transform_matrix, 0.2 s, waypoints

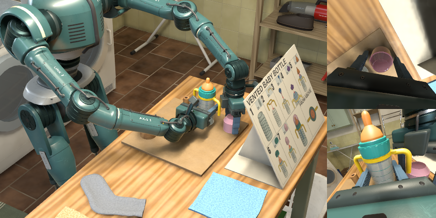R 530 129 959, 1 100 -7, 100 -1 0, 56. L 624 132 914, -1 0 -100, 70 -71 0, 72. Base. Camera 1260 -1218 1951, -47 69 -55, 83 56 0
right matrix: 0.004 1.000 0.012 0.530 0.068 -0.012 0.998 0.129 0.998 -0.003 -0.068 0.959; gripper: 0.056
left matrix: 0.711 0.703 -0.005 0.624 0.703 -0.711 -0.003 0.132 -0.006 -0.002 -1.000 0.914; gripper: 0.072
base: 0.000 0.000 0.000

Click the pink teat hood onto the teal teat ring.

right matrix: 0.006 1.000 0.012 0.529 0.067 -0.012 0.998 0.129 0.998 -0.005 -0.067 0.959; gripper: 0.047
left matrix: 0.711 0.703 -0.004 0.624 0.703 -0.711 -0.002 0.132 -0.004 -0.002 -1.000 0.913
